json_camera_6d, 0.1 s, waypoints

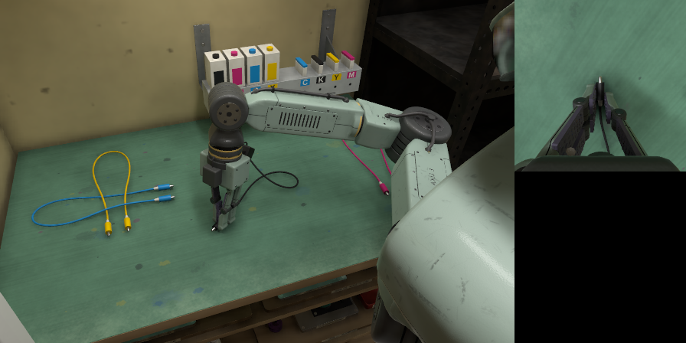R -73 92 846, -8 85 53, -81 -36 45, 12. Base. Camera 628, 0 -77 -63
{"arm": {"position": [-0.073, 0.092, 0.846], "rotation": [-0.576, 0.389, -0.719, -0.813, -0.363, 0.455], "gripper": 0.012}, "base": [0.000, 0.000, 0.000]}

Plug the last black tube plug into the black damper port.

{"arm": {"position": [-0.065, 0.051, 0.824], "rotation": [-0.658, 0.372, -0.654, -0.744, -0.452, 0.492], "gripper": 0.000}, "base": [0.000, 0.000, 0.000]}
